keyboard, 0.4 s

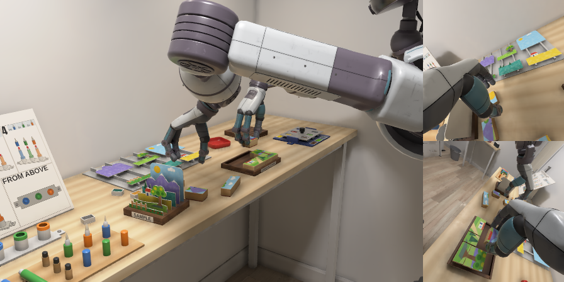R 133 471 1549, 0 100 0, -63 0 -78, 44, tips 22 25 153, 30 90 155, 5 90 154. L -71 474 1366, 0 100 0, 92 0 -38, 63, tips 21 -16 153, 30 -100 155, 6 -100 154. Base. Camera 571, 0 30 95, 100 0 0

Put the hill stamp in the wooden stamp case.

R> a22 f22 s37 q2 x14 L> a33 f22 s19 q2
